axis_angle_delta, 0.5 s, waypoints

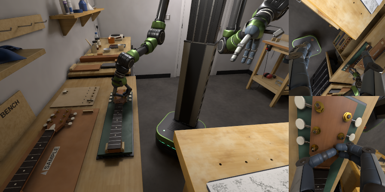R 609 -218 51, -13 7 -99, -87 47 15, 1, tips 0 -10 129, 12 6 129, -12 11 131. L 441 323 348, 27 -9 -96, 91 -31 29, 126, tips 0 75 145, 12 -74 147, -12 -74 147. Base. Camera 1137 335 557, -67 -49 -56, -58 81 -2

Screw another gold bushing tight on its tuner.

right position: -0.2 0.7 -0.1; rotation: 0.00 0.00 -1.00 71.1; gripper: 0.0; thumb: 0.0 0.6 -0.3; index: 0.0 -0.1 -0.1; middle: 0.0 -0.5 -0.2
left position: 0.0 0.0 0.0; rotation: 0.45 0.83 -0.32 0.5
base: 0.0 0.0 0.0
